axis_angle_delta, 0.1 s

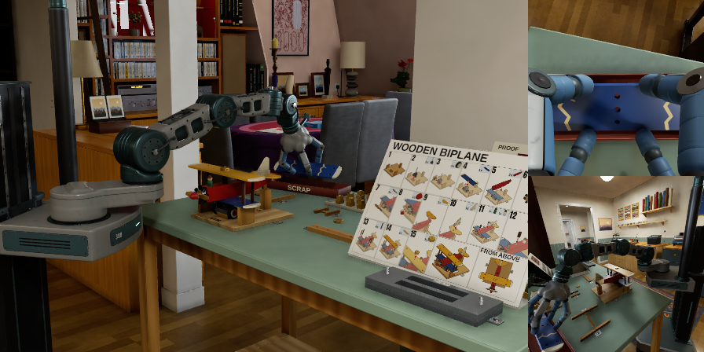R 536 687 94, 21 51 -84, 42 -82 -39, 71, tips 0 -45 157, 46 0 157, 0 46 157, -46 0 157. Base. Camera 849 -1364 470, -21 96 -20, 98 22 0

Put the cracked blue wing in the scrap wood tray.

position: 0.0 0.3 -0.1; rotation: 0.68 -0.69 -0.25 0.4; gripper: 5.7; thumb: 0.0 1.0 -0.2; index: -1.1 0.0 -0.2; middle: 0.0 -1.1 -0.2; ring: 1.5 0.0 -0.4
